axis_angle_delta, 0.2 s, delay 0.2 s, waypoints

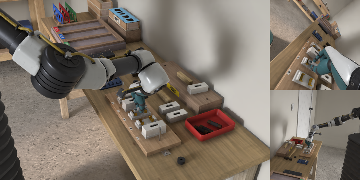R 364 -518 853, 15 -5 -99, 66 75 6, 2, tips 15 35 124, 16 58 126, 6 45 63, -10 43 56, -22 42 51. Base. Camera -443 -849 1504, 77 33 -55, 41 -91 1

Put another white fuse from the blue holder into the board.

position: -0.3 0.3 -0.8; rotation: 0.60 0.80 0.00 3.4; gripper: 0.0; thumb: 0.1 1.2 -0.4; index: 0.2 -1.2 -0.4; middle: 0.0 0.0 0.0; ring: 0.0 0.0 0.0; little: 0.1 -0.1 0.1
base: 0.0 0.1 0.0
